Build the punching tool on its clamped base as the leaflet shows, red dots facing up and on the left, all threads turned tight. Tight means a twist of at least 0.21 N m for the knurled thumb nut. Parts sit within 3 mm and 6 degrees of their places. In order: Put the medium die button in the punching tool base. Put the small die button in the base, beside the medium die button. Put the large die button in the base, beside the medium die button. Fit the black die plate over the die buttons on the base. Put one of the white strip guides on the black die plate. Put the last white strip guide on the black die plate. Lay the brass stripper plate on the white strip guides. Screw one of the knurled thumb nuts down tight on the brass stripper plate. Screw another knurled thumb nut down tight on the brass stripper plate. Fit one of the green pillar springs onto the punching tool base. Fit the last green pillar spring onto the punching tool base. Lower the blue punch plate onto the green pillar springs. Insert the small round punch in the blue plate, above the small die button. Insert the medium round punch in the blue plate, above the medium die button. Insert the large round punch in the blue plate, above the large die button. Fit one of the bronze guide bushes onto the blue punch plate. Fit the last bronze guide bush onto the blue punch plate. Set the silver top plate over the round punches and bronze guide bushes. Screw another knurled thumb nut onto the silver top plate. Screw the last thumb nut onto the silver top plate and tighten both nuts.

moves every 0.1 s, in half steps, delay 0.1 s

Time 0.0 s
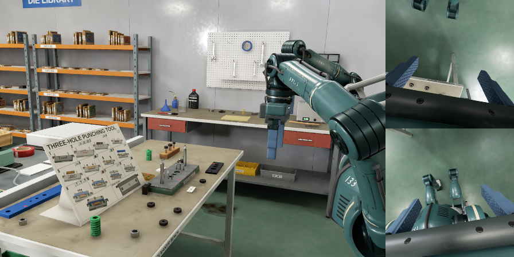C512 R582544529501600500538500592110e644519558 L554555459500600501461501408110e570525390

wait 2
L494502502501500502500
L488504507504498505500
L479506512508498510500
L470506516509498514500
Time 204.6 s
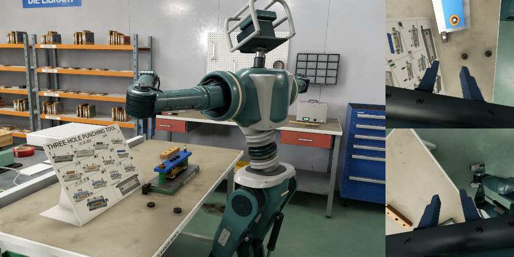C512 R570573692500600500572500431035e647528691 L457572573500600501572501431039e460530499

B496503489
R499502503 B499501493
B498502486
B495504473
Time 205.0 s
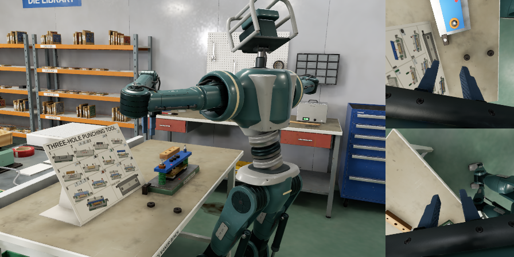C512 R579573687500600500567500426035e653528683 L457572576500600501567501426039e456530501

B493506461
B492508452
B491510444
B489511436
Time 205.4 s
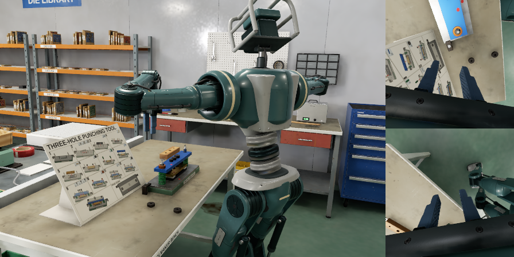C512 R590573682500600500559500420035e664528671 L458572584500600501559501419039e449530510

B488511429
B488512424
B488513420
B487514419
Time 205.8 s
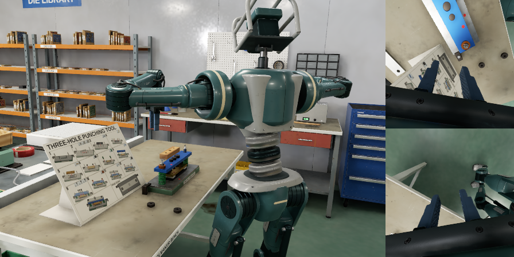C512 R611573670500600500542500409035e681528644 L462572600500600501542501409039e438530530

B487514419
B487513420
B488513421
B488512425
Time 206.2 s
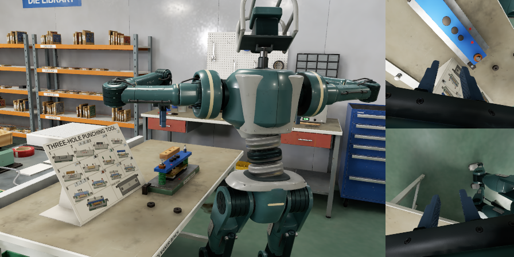C512 R631573650500600500520500402035e693528608 L470572617501600501519501402039e430530554

B489511432
B490510439
B492509446
B493507455
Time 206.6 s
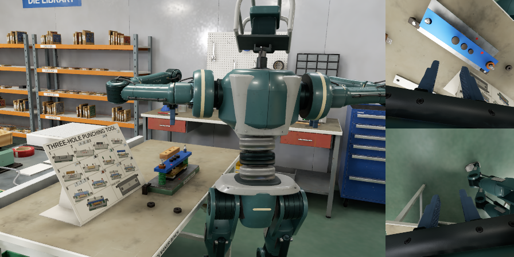C512 R645573629500600500499500400035e697528576 L480572630501600501499501400039e428530577

B494505465
B496504476
B498502487
hold
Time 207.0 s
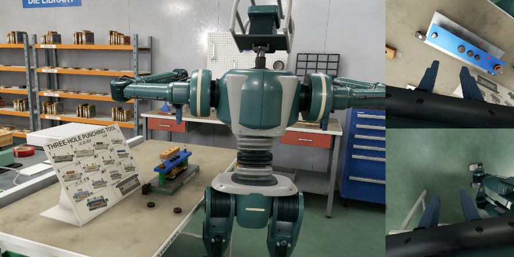C512 R650573617500600500488500401035e696528559 L487572636501600501488501401039e429530589

hold
hold
hold
hold
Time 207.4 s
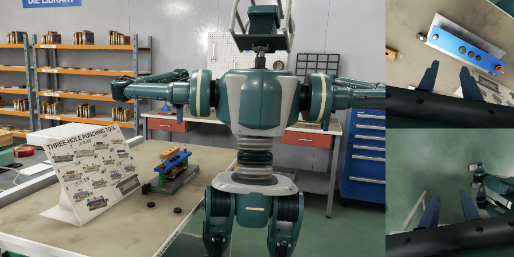C512 R650573617500600500487500401035e696528558 L487572637501600501487501401039e430530589

L486486497500498500510
L467474491
L432476483501494502500
L401486476499490503500
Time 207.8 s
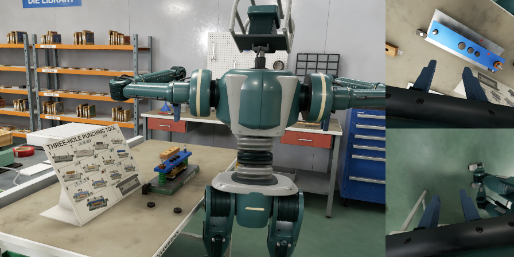C512 R650573617500600500487500401035e696528558 L483568636501600501488501401049e429529586

L382494470499488503500
L370498468500488504500
L368498467500488504500e507482395
L366498468500488504500e511488412
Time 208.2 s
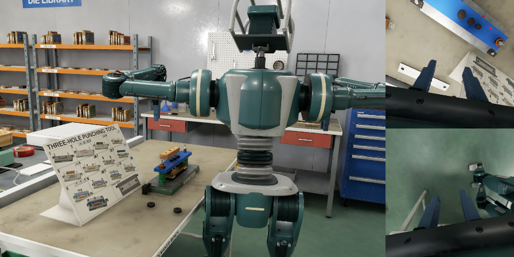C512 R650573616500600500487500401035e696528558 L457567629498600501497501400049e427524564

L366500468501488504500e514492430
L366500468500488504500e513494444
L368500467500488504500
L366498468500488504500
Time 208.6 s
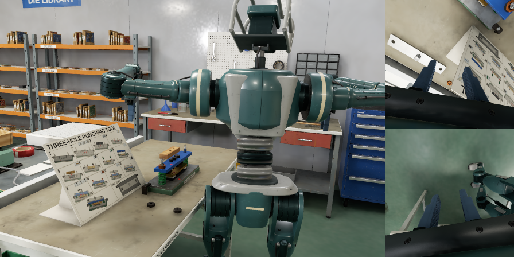C512 R650573616500600500487500401035e696528558 L429567622496600501505501400049e430522548

L366500468500486504500
L366504468500486504500e499500503
L367508471500488504500e495504515
L367514471500488504500e492504524
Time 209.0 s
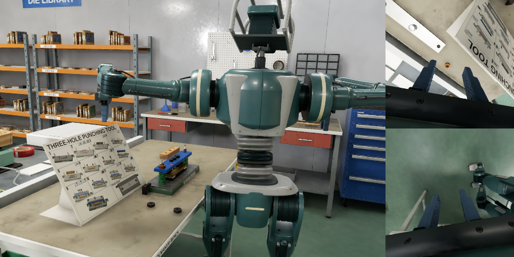C512 R650573616500600500487500401035e696528558 L401567615494600501515502401049e431521545

L369526471498488505500e491506533
L376538472500490504500e489510543
L395556478500490504500e488512547
L422574485499492503500e491520544
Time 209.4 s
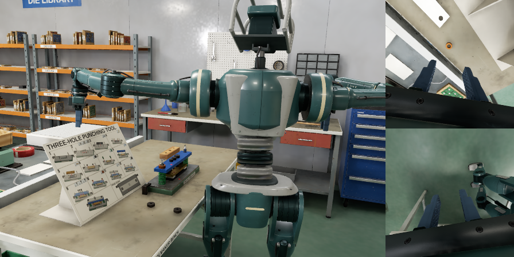C512 R650573616500600500487500401035e696528558 L374573608492600500523501403049e429522551

L457596493
L483612500
L497628503
L501634504
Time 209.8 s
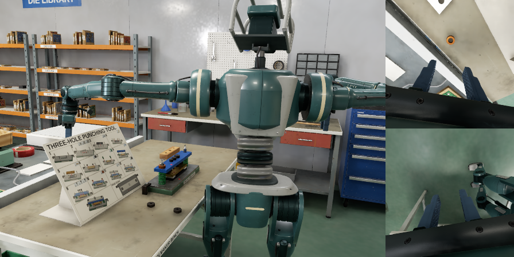C512 R650573616500600500487500401035e696528558 L366594606492600499526501403049e427526559

L503636501
L503626501
L502600499
L499572498
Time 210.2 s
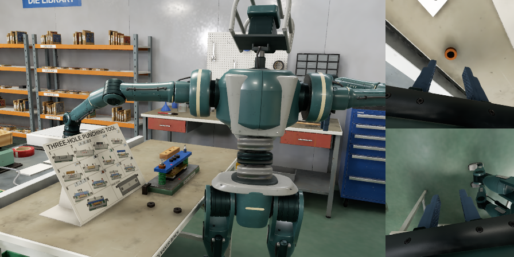C512 R650573616500600500487500401035e696528558 L366619607491600499526501403049e427531569

L499538496
hold
hold
hold
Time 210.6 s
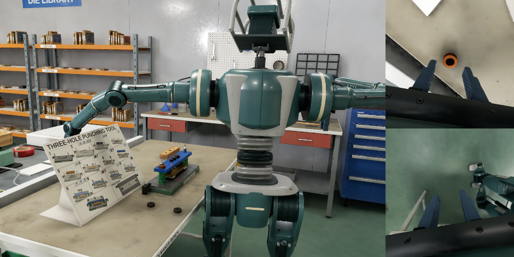C512 R650573617500600500487500401035e696528558 L366629607491600499525501403049e427534578

hold
L503518501
L502532499
L500534500
L499526498e508522521
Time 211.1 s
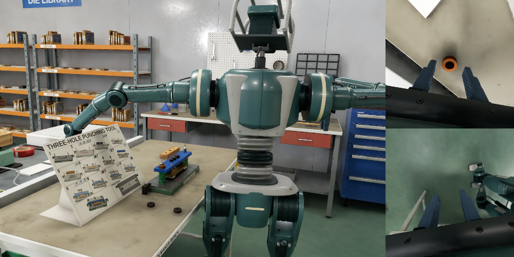C512 R650573616500600500487500401035e696528558 L366632607491600499525501403049e428535581

L500516500
L499506498
hold
hold
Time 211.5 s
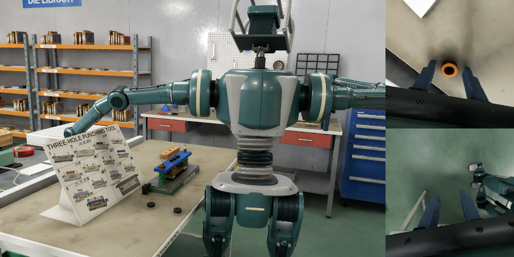C512 R650573616500600500487500401035e696528558 L366636607491600499525501403049e429538584

L500500500500500500460
L500500500500500500460
L500500500500500500460
L500500500500500500460
hold
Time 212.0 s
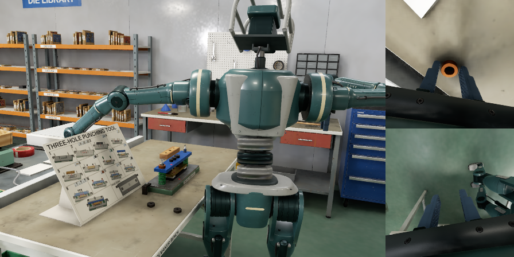C512 R650573617500600500487500401035e696528558 L366636607491600499525501403031e429538584

hold
L500494500
L503482503
L512466515500496500500
